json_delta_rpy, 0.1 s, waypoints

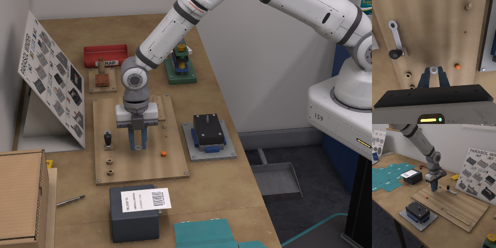R 581 -320 40, 0 0 -100, -88 48 0, 20. Base. Camera 1316 889 1020, -50 -67 -54, -80 60 0

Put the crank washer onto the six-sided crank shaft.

{"arm": {"position": {"x": -45.1, "y": 6.1, "z": 48.1}, "rotation": {"roll": 0.1, "pitch": 0.1, "yaw": 0.0}, "grip": 0.15}, "base": {"forward": -0.2, "left": 0.0, "turn_left": 0.0}}
